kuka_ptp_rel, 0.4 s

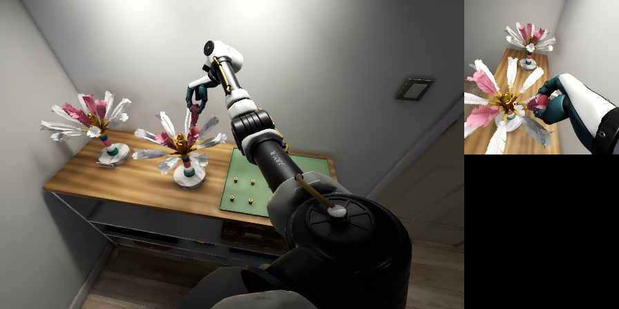R joints 63 33 48 53 -92 -22, 608 -433 1129, -9 36 -93, 97 25 1, 18, tips 15 29 124, 24 62 125, 6 62 125, -10 43 56, -22 42 51. Torso joints 448. Base. Head -46 46. Camera 49 -63 1552, 48 -50 -72, -72 -70 0

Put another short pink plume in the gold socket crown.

PTP_REL {A1 -2.54, A2 -1.40, A3 6.49, A4 -0.41, A5 -1.62, A6 4.48}
GRIP(3.1)
